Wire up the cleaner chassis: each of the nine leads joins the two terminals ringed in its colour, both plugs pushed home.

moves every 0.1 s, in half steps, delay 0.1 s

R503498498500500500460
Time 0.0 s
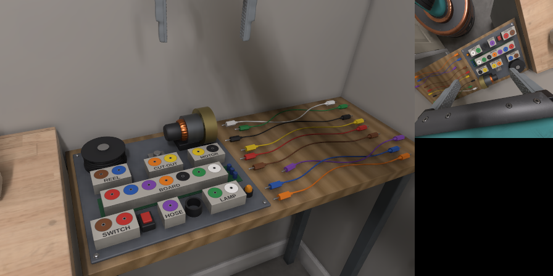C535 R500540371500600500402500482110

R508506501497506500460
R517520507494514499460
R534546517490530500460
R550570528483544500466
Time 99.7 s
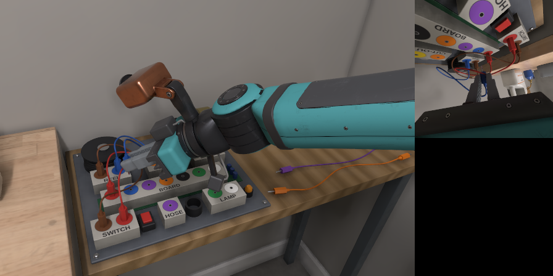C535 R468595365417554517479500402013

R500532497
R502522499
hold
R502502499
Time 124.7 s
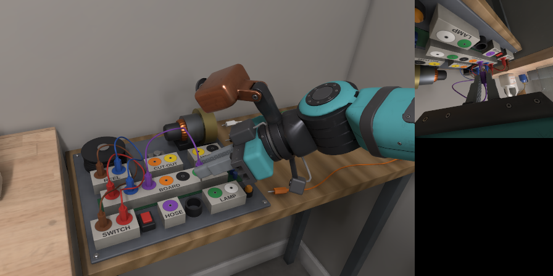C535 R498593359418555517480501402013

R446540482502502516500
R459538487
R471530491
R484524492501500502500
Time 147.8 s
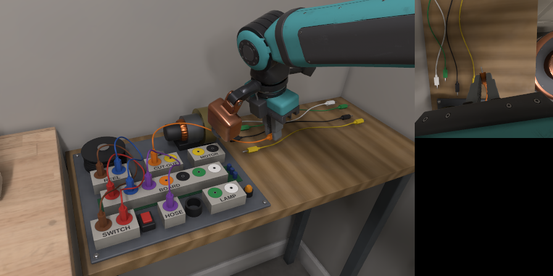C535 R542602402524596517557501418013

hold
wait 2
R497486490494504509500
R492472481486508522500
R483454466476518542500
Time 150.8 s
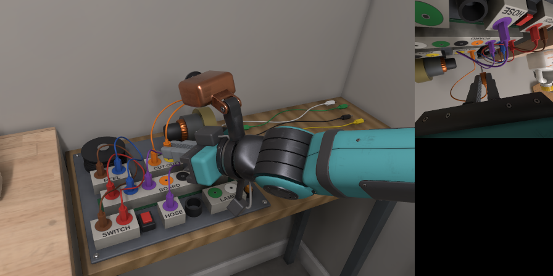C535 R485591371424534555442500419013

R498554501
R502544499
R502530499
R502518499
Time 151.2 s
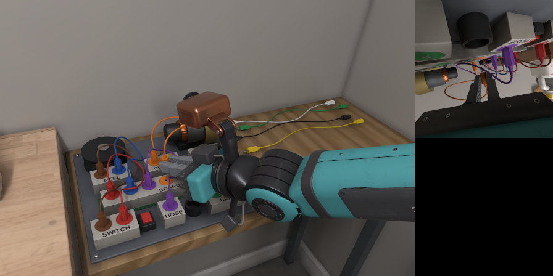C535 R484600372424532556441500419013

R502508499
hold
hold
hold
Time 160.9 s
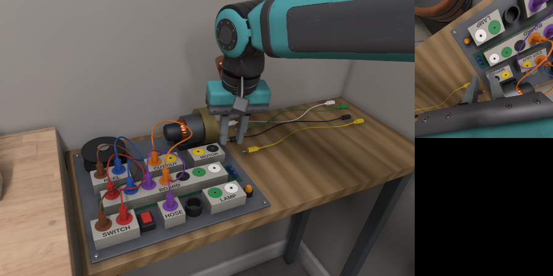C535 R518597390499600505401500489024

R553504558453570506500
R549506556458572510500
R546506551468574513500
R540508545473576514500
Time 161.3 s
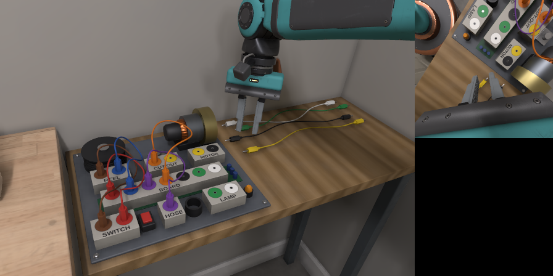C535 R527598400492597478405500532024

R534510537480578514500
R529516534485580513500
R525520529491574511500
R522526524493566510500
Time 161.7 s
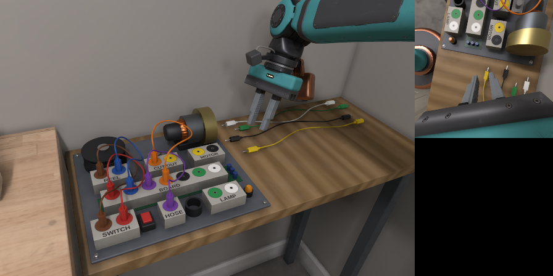C535 R533600408472592473430500572024

R517528517496548508500
R511530512499530506500
R505520504500514503500
hold
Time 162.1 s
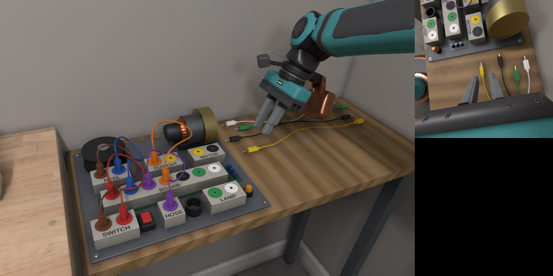C535 R536605412459589481458500591024

R502502499
hold
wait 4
R499498498
hold
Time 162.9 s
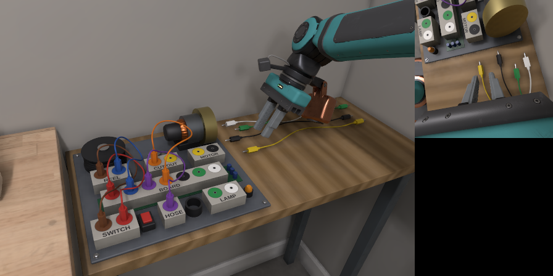C535 R536607412458589481460500591024

hold
R500498497
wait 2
R496512488502504499500
R493526480500506500500
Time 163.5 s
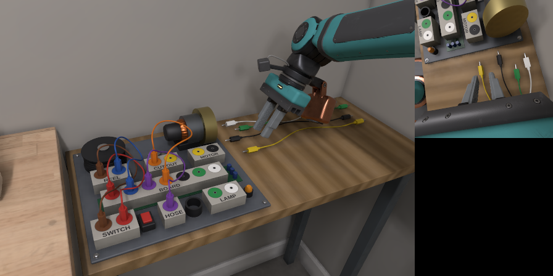C535 R536607412458589481460500592024

R485540476
R482544481
R484538487
R490526493
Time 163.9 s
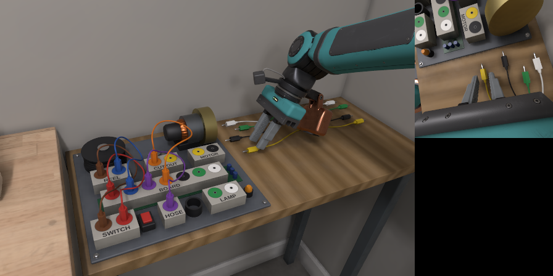C535 R534614408458589482462500593024

R495512496
hold
hold
hold
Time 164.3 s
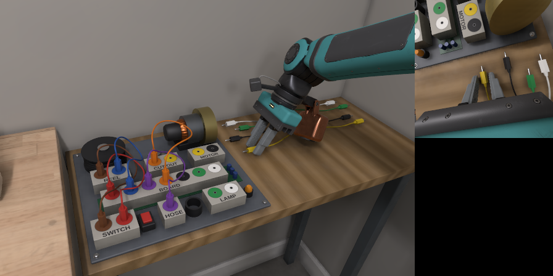C535 R532617408458589482462500592024

R502498499502502499476
hold
hold
hold
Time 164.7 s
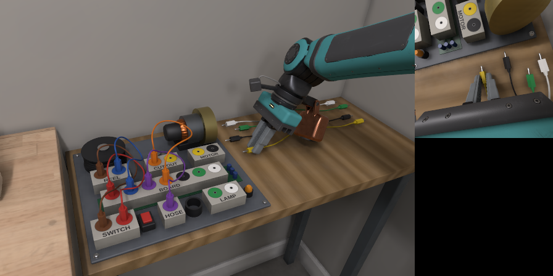C535 R533617408458589483463500593013

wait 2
R500478497502492499500
R500458497502482496500
R499438496507460490500
R498434497510442483500
R497438495513428481500
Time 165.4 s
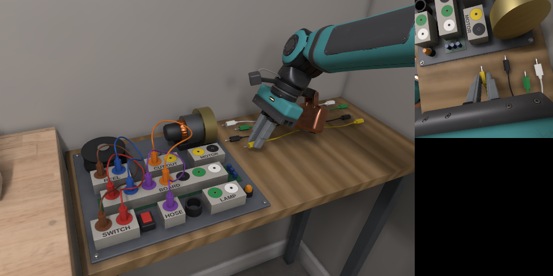C535 R533612408462591481454499589013

R495446496516426481500
R497454495518424484500
R497458495520426486500
R495460493522426487500
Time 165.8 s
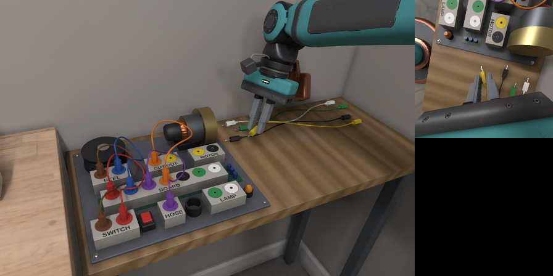C535 R532601407485596478417499555013

R495462493525426490500
R493466493529426492500
R490470493531428495500
R487472489534428500500
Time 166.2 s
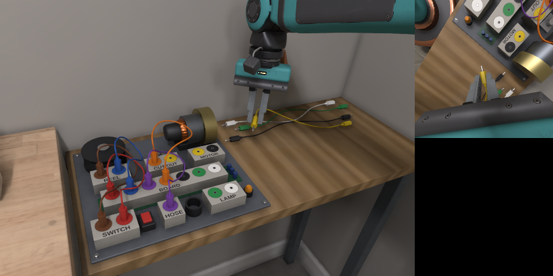C535 R531596406498599487402500518013

R485476489535430505500
R482480486537432508500
R478486486541434513500
R474492481543436519500
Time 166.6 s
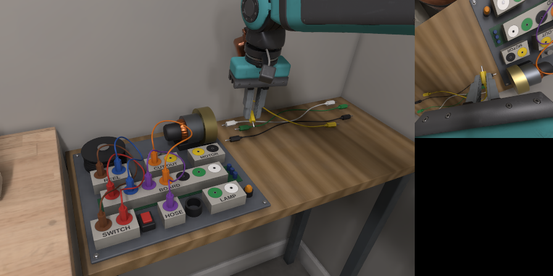C535 R528592405498600508403500475013

R472494481542436524500
R469496478542440529500
R468498479542442534500
R469498478539448541500
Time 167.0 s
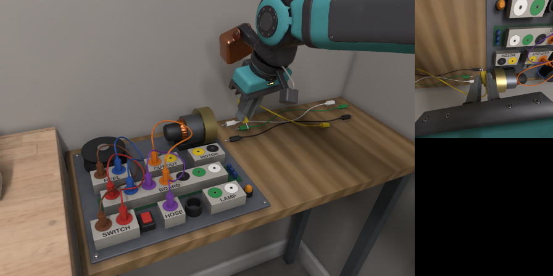C535 R523591402479594528421500439013

R472498481536452543500
R473498482532460546500
R472500485528466544500
R471502486526470543500
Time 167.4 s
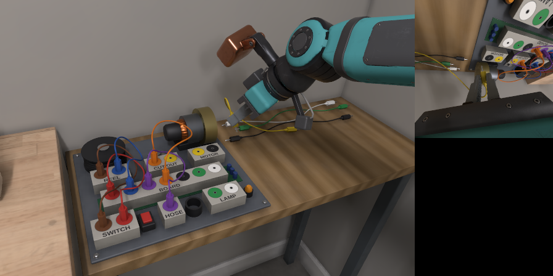C535 R517591398448577537443500418013

R456514487525474541500
R439528490522480541500
R434538493516488533500
R442538497509494520500
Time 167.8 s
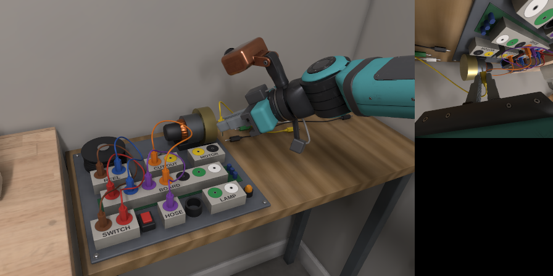C535 R510593396425555536457500410013

R456532497505498511500
R469528498
R480522497
R490516497
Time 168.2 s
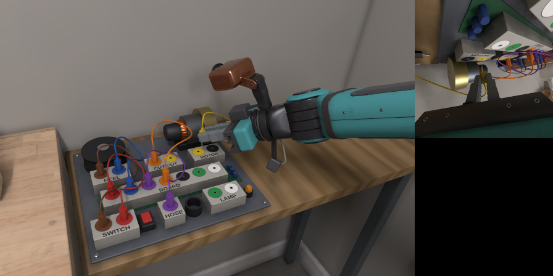C535 R501600396419546537459500409013

hold
R502502499
R502498499
hold
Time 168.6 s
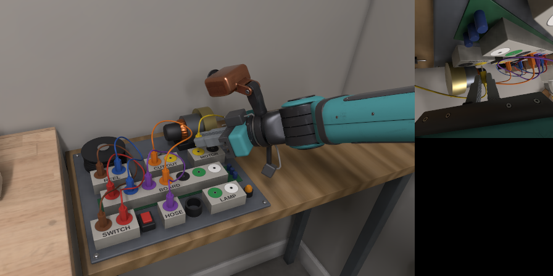C535 R500603396419546537459500409013

hold
R502498499
R502500499
R502504499
R502506499
R502508499
R500510497
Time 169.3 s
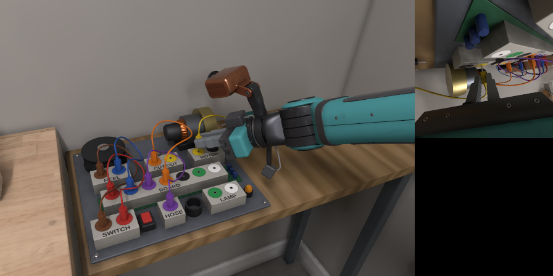C535 R500604396419546537459500409013

hold
hold
hold
R502510499
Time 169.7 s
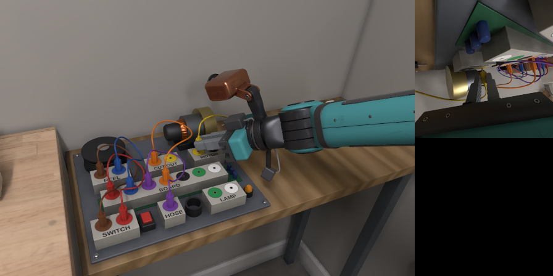C535 R500605396419546537459500409013

R502518499
R502526499
R502526499
hold
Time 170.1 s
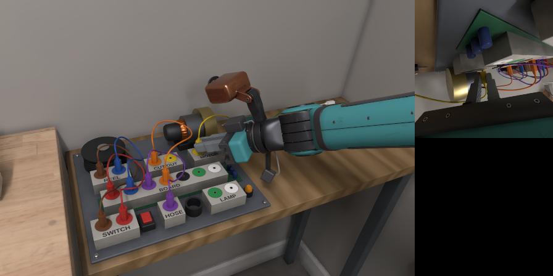C535 R500606396419545537459500409013

hold
R500510500
R500502500
R500498500
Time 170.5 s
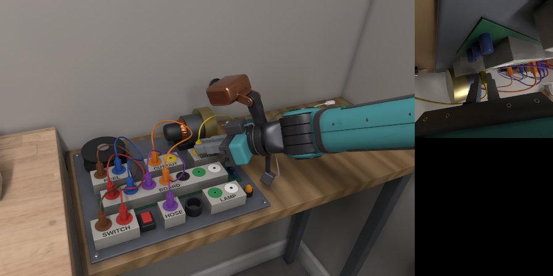C535 R500607396418544537459500409013

R500494500
hold
R502494499
hold
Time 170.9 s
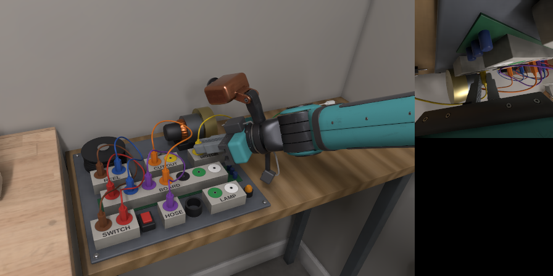C535 R499607396419546536459500409013

hold
hold
hold
hold
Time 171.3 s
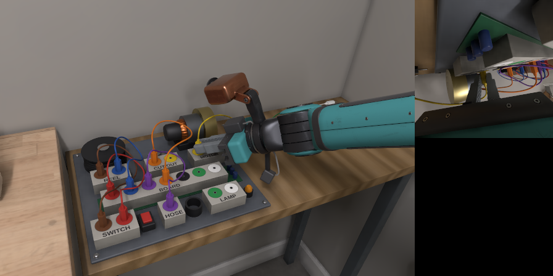C535 R499607396419546536459500409013

hold
hold
hold
hold
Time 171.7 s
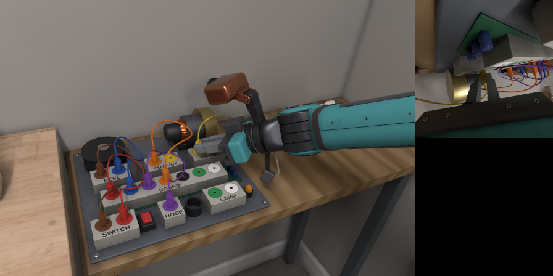C535 R499607396419546536459500409013

hold
hold
R502494499501500502511
hold
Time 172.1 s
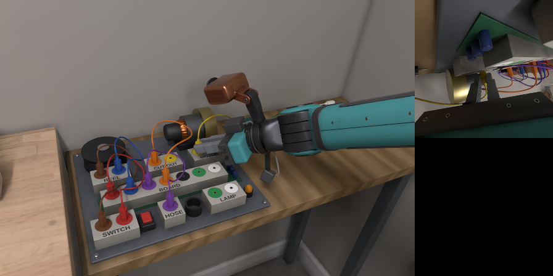C535 R499607396419546536459500409013

hold
hold
R505496497
R517484490
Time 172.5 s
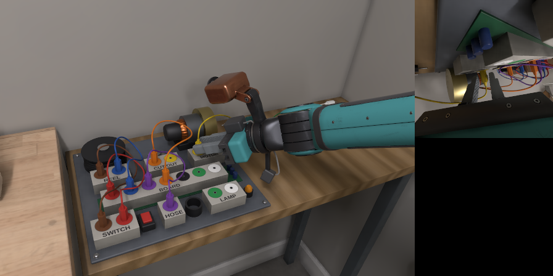C535 R500606396419546537459500409024

R537470483500494497500
R563452475497482490500
R581448479493470480500
R589460505489460464500
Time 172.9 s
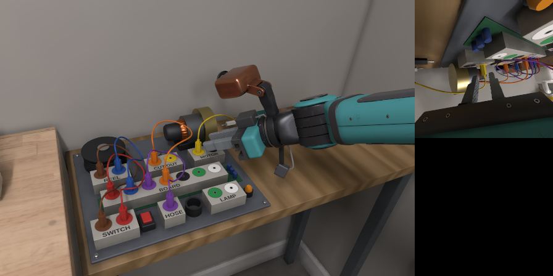C535 R507601393418548532464501407024

R590478534487456450500
R589494557489454439500
R592498567491454435500
R593498569497456433500
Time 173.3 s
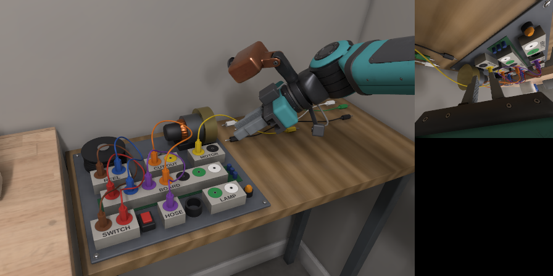C535 R524597400434575505494501400024

R591498573502456434500
R588500572507456434500
R584500570510456434500
R580504568515458435500
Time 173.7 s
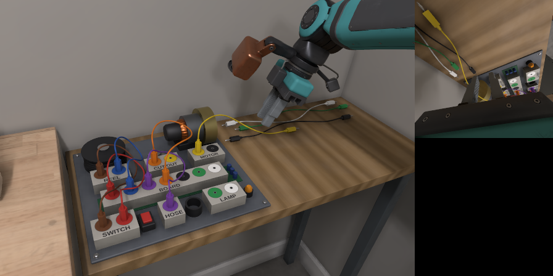C535 R538598411464593495517501402024

R575504564518460436500
R569508559524460437500
R560514550526464437500
R549522541528468446500
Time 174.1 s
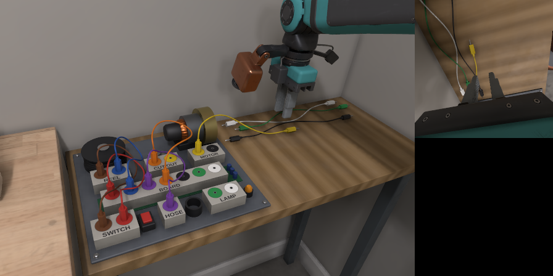C535 R551599422502600501541500409024

R536526531525474455500
R521528519518482470500
R510526510510490483500
R502516503
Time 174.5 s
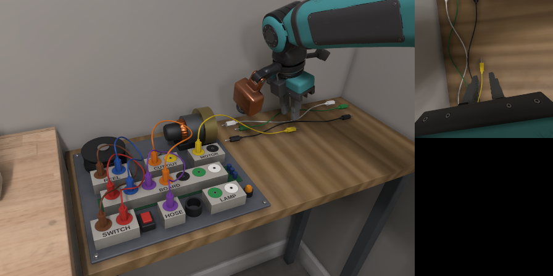C535 R557604427525595516554500416024

hold
R502500499
hold
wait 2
R501504502504508495500
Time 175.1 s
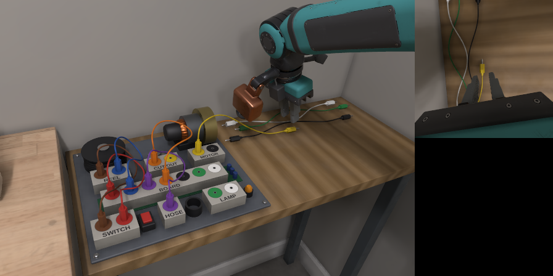C535 R557606428527595517554500416024

R501512504506516491500
R503524510508526484500
R506532513510530483500
R511540512508526484500
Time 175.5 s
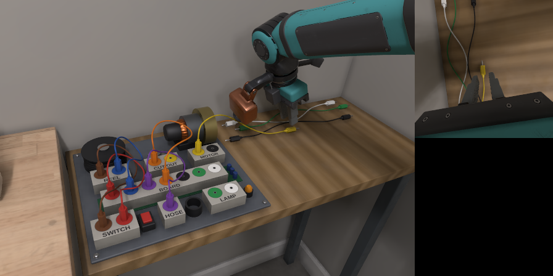C535 R558609429534592517545500411024

R519544509505518489500
R517538507
R515526504
hold
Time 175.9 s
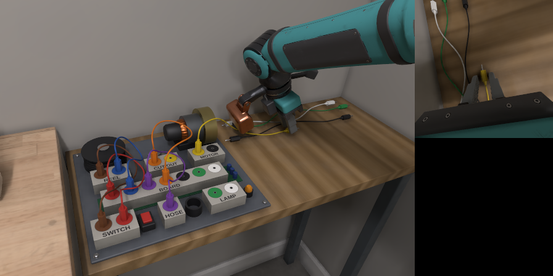C535 R560616431542589516536500407024

hold
hold
R499498498501500502476
hold
hold
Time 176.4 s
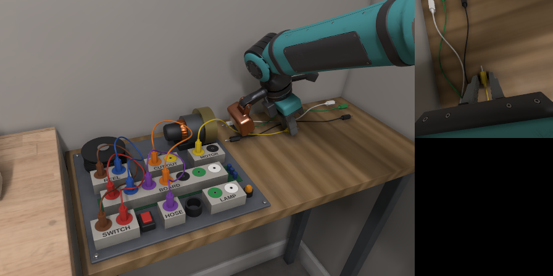C535 R561617431542590516536500407020

R502498499
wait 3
R500480497498500501500
R497456495497500507500
R484420487494504519500
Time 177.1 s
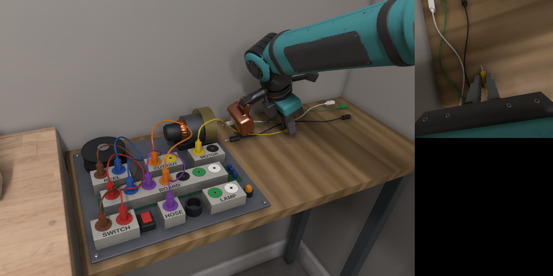C535 R560617431541590516536500407013

R468398479488508535500
R443396465483512552500
R422412452479516564500
R400438439480520568500
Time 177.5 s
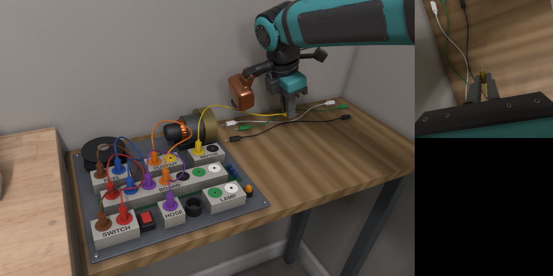C535 R555602428525596509532501405013

R384458430481524570500
R375480424484526570500
R372490424487526571500
R372494424491528570500
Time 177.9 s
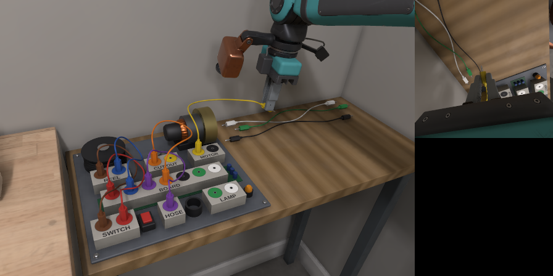C535 R536593417485599498519501402013

R372494424494528568500
R374492423497530568500
R375490424500532569500
R379488426503532569500
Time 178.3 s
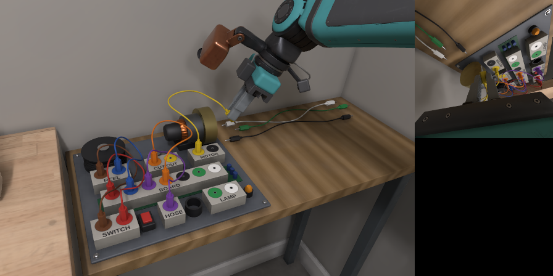C535 R514592404447585500502501400013

R385492432505532565500
R399504444506526557500
R417520459508518546500
R443536475506510530500
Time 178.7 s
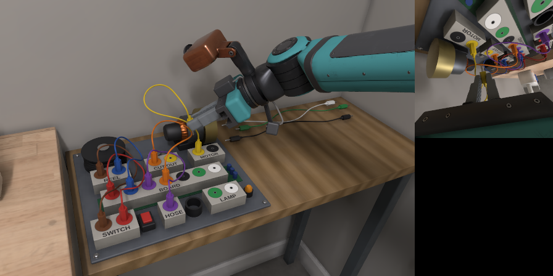C535 R493591392420558514484500401013

R465546485503504518500
R483548493501502509500
R495540496
R500530497
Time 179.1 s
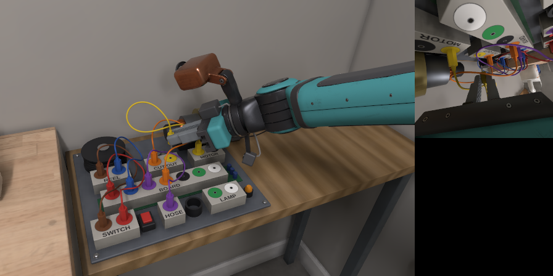C535 R485598389413546519479500402013

R502518499
R502508499
hold
hold
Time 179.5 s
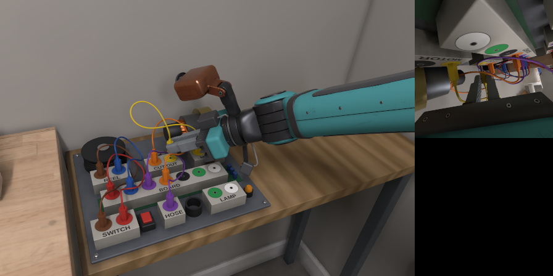C535 R485603389413545519479500402013

hold
hold
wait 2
R499500498
R499504498
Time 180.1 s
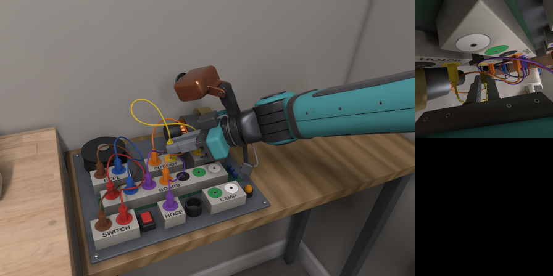C535 R485603389413545519479500402013

R502508499
R502510499
R502510499
hold
